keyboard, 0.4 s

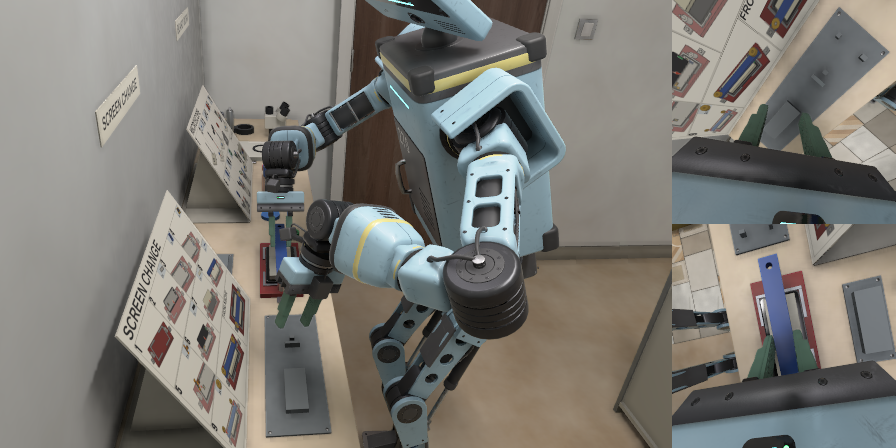R -96 669 1129, 6 89 -44, -99 0 -13, 26. L -42 630 788, -30 95 -9, 81 30 51, 44. Base. Camera 1518, 3 48 88, 100 -6 0

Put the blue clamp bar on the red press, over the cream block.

R> a1 f20 x6
